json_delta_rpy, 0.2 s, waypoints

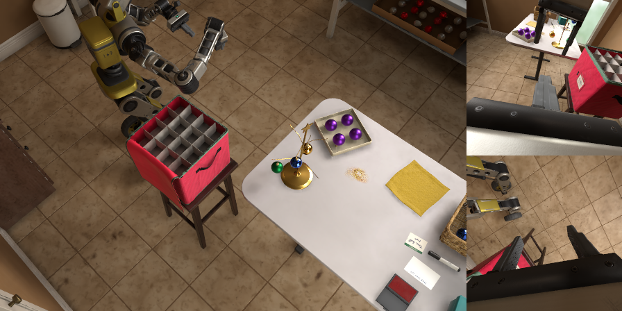R 370 -304 1023, 3 26 -97, 100 -7 1, 78. L 338 -155 1026, 25 -92 -31, -97 -26 0, 0. Base. Camera -309 -1595 2569, 25 43 -87, 84 -55 -3

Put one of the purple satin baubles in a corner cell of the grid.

{"right": {"position": {"x": -0.3, "y": -0.5, "z": -1.1}, "rotation": {"roll": 0.0, "pitch": 0.1, "yaw": -0.1}, "grip": 0.72}, "left": {"position": {"x": -0.1, "y": -0.3, "z": -0.6}, "rotation": {"roll": -0.1, "pitch": 0.2, "yaw": 0.0}}, "base": {"forward": 118.5, "left": -11.7, "turn_left": -11.4}}
